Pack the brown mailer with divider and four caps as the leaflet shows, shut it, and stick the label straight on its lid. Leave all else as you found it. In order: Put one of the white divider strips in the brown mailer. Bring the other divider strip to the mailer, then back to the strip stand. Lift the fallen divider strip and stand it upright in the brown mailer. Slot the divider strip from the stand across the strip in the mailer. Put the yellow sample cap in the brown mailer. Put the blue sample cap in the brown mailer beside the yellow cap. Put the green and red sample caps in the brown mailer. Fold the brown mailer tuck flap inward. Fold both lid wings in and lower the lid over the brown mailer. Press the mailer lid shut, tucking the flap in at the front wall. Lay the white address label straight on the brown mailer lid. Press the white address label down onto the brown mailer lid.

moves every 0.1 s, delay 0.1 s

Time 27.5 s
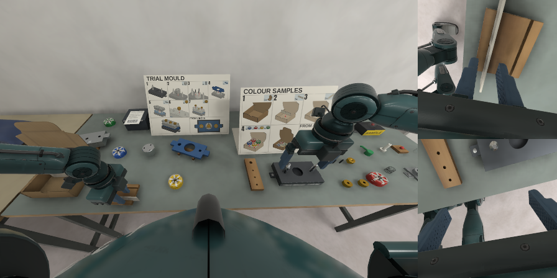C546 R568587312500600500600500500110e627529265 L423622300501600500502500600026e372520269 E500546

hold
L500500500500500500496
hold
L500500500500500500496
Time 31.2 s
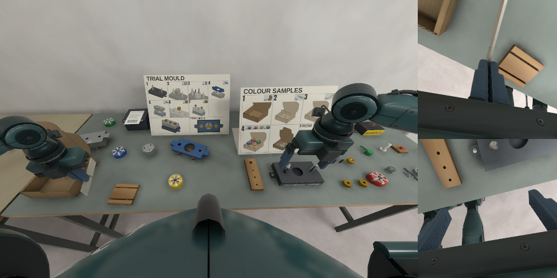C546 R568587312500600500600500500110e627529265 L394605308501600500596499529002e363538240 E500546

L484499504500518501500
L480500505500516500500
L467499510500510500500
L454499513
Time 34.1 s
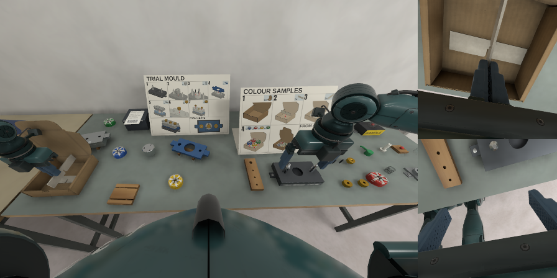C546 R568587312500600500600500500110e627529265 L353615319500600500600500506002e366525254 E500546

L500505500
L500506500
L500506500
L500505500
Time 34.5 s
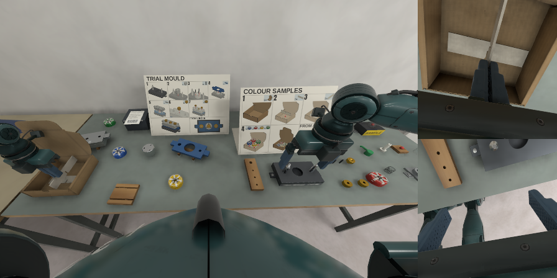C546 R568587312500600500600500500110e627529265 L353618319500600500600500506002e366525255 E500546

L500505500
L500505500
L500506500
L500506500
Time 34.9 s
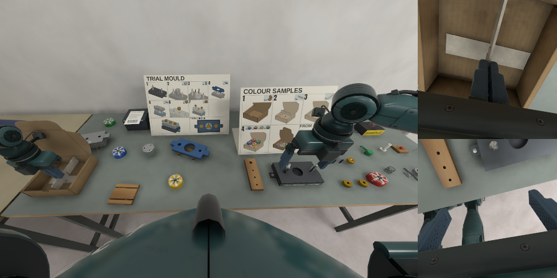C546 R568587312500600500600500500110e627529265 L353620319500600500600500506002e367525256 E500546

L500505501
L500505501
L500505500
L500500500
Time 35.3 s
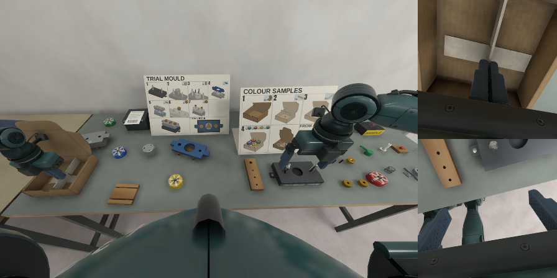C546 R568587312500600500600500500110e627529265 L353622319500600500600500506002e367525258 E500546

hold
hold
hold
hold
hold
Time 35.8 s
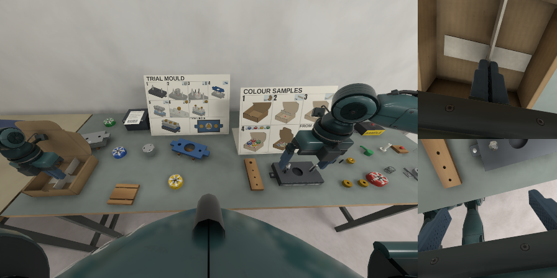C546 R568587312500600500600500500110e627529265 L353622319500600500600500506002e367525258 E500546

L500491498
L500481496
L500472496
L500469496
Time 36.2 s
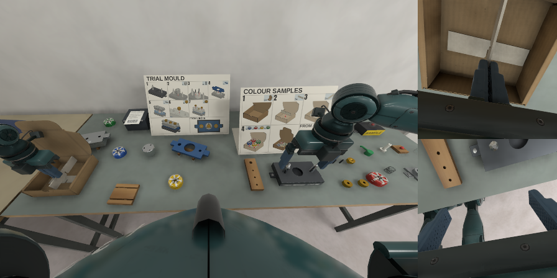C546 R568587312500600500600500500110e627529265 L353617318500600501600500505002e366525254 E500546

L504470496499498500500
L509476494499495500500
L517487493500489500500
L525495493500484499500
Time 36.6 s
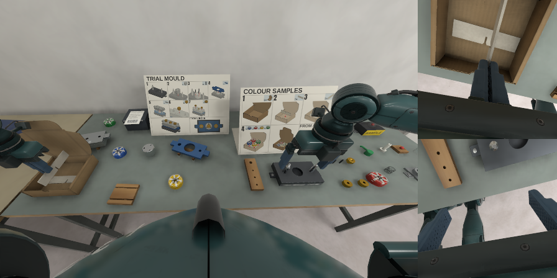C546 R568587312500600500600500500110e627529265 L356605316500600500599500511002e364528245 E500546

L529500492500481499500
L531501492500480500500
L531502492500481500500e501518491
L531502491500481500500e501508495
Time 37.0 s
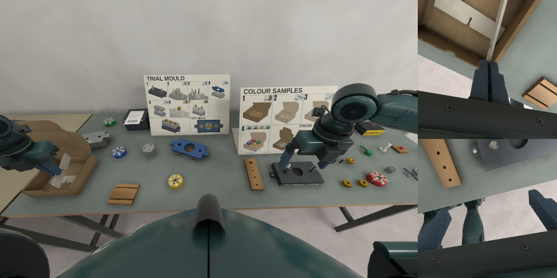C546 R568587312500600500600500500110e628529265 L369605313500600501593500537002e364543238 E500546

L531502492499481499500e501509496
L531501493500480499500e501507498
L531501492500480499500e500502498
L532501492500481499500
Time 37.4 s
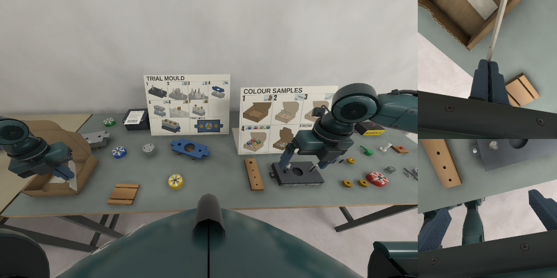C546 R568587312500600500600500500110e628529265 L382605310500600500578500562002e364546237 E500546

L531502492500481499500
L531502493500481500500e500497506
L531502492500481500500e501504506
L531501493500480499500e502511506
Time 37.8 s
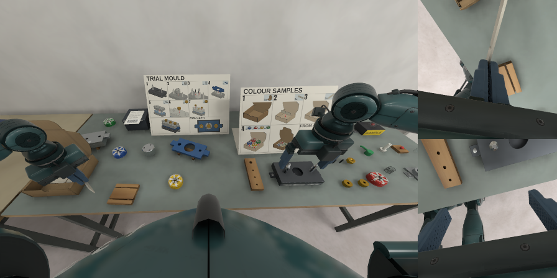C546 R568587312500600500600500500110e627529265 L395606306499600500558500581002e364545238 E500546

L531501493500480499500e502514506
L531501493500481499500
L531502492500481500500
L531502492500481500500
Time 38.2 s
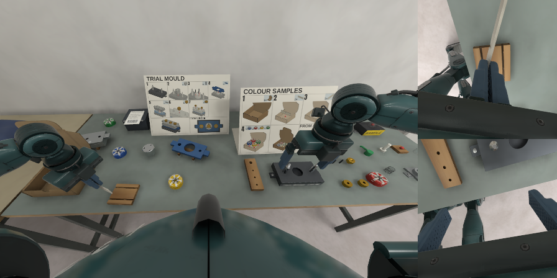C546 R568587312500600500600500500110e627529265 L409607303500600500533500594002e365551241 E500546

L531503492500480500500
L528505493500482499500
L520510495500487499500
L512516497500493500500
